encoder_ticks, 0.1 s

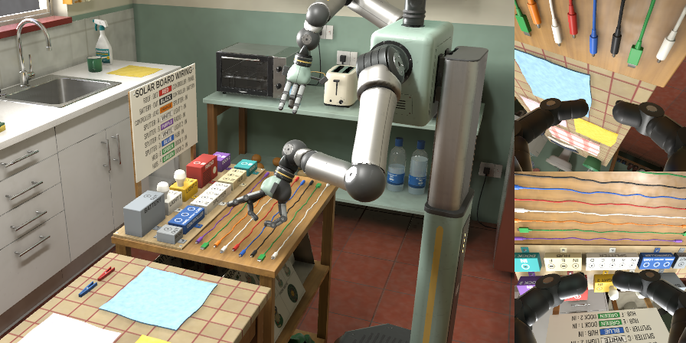R joints 115 18 -100 121 -69 9 89, 431 17 356, 15 16 -98, -27 96 12, 20, tips 0 -20 129, 23 103 129, 0 18 131, -23 103 129. L joints -23 52 -22 132 26 -93 28, 353 397 109, 26 45 -85, -94 -8 -33, 20, tips 0 20 129, 23 -103 129, 0 -18 131, -23 -103 129. Torso joints 852. Base. Camera -406 1880 947, 43 -82 -37, -89 -46 1
3361,2258,915,3421,1265,2154,3066,20,0,-20,129,23,103,129,0,18,131,-23,103,129,1783,2636,1801,3548,2348,991,2365,20,0,20,129,23,-103,129,0,-18,131,-23,-103,129,852,0,0,2048

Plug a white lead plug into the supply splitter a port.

3296,2259,941,3436,1278,2039,3002,20,0,-20,129,23,103,129,0,17,130,-23,103,129,1783,2636,1802,3548,2348,990,2365,20,0,20,129,23,-102,129,0,-18,131,-23,-102,129,851,0,0,2048
